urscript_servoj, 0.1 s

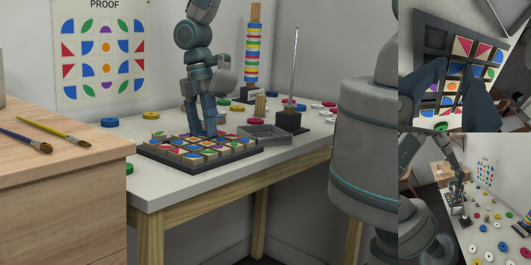R joints -13 49 109 10 38 -78, 456 121 39, -29 4 -96, -95 14 29, 37. Torso joints 229. Base. Camera -150 1013 348, 56 -78 -28, -80 -59 4
servoj([-0.2206, 0.8541, 1.9087, 0.1670, 0.6636, -1.3529])
rq_move(150)
set_torso([0.229])
set_base([0.000, 0.000, 0.0000])

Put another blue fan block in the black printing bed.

servoj([-0.2176, 0.8007, 1.9212, 0.1568, 0.7048, -1.3436])
rq_move(136)
set_base([0.000, 0.000, -0.0001])
